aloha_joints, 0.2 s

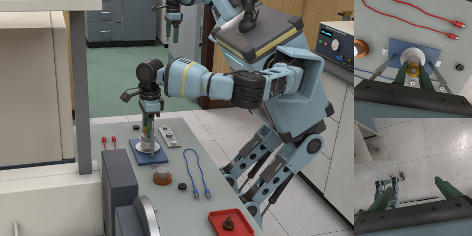R joints 60 115 -6 127 123 -96 31, 304 -421 215, 0 0 -100, 0 -100 0, 110. L joints 129 41 -95 85 -84 90 -138, 585 260 80, 1 0 -100, -2 -100 0, 29. Torso joints 358. Base. Camera 901 1500 716, -29 -86 -42, -95 30 4
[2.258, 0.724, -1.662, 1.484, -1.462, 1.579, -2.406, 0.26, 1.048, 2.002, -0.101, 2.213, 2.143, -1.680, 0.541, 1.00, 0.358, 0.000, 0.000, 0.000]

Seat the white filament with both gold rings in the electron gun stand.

[2.257, 0.719, -1.664, 1.480, -1.461, 1.586, -2.405, 0.37, 1.049, 2.003, -0.101, 2.213, 2.144, -1.680, 0.540, 1.00, 0.358, 0.000, 0.000, 0.000]
